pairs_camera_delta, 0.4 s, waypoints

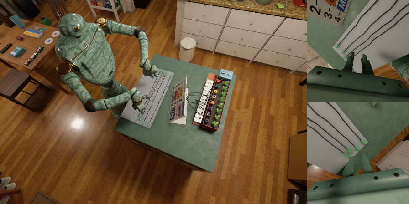R -94 77 1127, 17 62 76, 55 58 -60, 22. L 4 -228 1257, 33 28 90, -93 29 25, 23. Base. Camera 2093, -9 -42 -90

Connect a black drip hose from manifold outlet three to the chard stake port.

R: position x=-29 y=+12 z=+38 rotation rx=-12.6 ry=-22.1 rz=-2.6 | L: position x=+26 y=-57 z=+67 rotation rx=+22.6 ry=+0.3 rz=+12.5 | base forward=+0 left=+0 turn_left=+0.0
